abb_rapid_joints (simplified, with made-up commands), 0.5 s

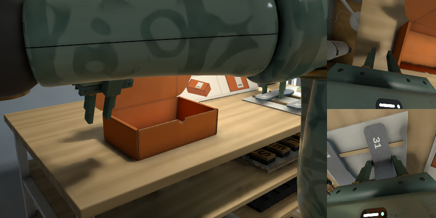R joints 84 67 -82 85 115 -100 -40, 503 -458 25, -1 0 -100, 100 -2 -1, 56. L joints 93 65 -83 123 100 -95 84, 494 275 112, 37 -3 -93, -7 -100 1, 30. Torso joints 280. Base. Camera -51 585 322, 71 -64 -31, -67 -74 0
T_ROB_R: MoveAbsJ [83.8,67.3,-81.8,85.4,115.5,-100.4,-39.8], v10, fine, tool0;
T_ROB_R: g_MoveTo 56.0;
T_ROB_L: MoveAbsJ [93.3,64.6,-82.9,123.0,99.6,-95.2,84.0], v10, fine, tool0;
T_ROB_L: g_MoveTo 30.1;
Set_torso [279.8];
Set_base [0.0,0.0,0.0];

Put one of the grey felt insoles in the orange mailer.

T_ROB_R: MoveAbsJ [92.8,66.6,-83.7,95.0,122.7,-109.5,-24.7], v200, fine, tool0;
T_ROB_R: g_MoveTo 49.0;
T_ROB_L: MoveAbsJ [93.3,64.6,-82.9,122.9,99.6,-95.2,83.9], v10, fine, tool0;
Set_base [0.1,0.1,0.0];
